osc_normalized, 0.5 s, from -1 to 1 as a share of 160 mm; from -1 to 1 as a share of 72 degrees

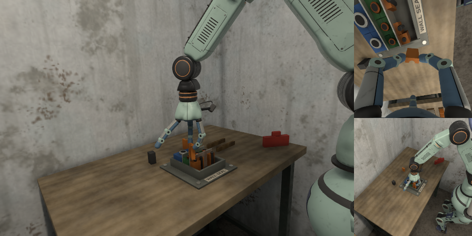R 389 180 137, 1 1 -100, -69 72 0, 90, tips 0 -25 147, 18 11 147, -97 56 127. Base. Camera -130 624 397, 77 -59 -24, -62 -78 -6

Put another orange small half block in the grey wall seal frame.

[0.067, -0.589, -0.009, 0.011, -0.008, -0.711, -0.06, 0.000, 0.000, 0.000, 0.000, 0.000, 0.000, 0.000, 0.000, 0.000, 0.000, 0.000, 0.000]
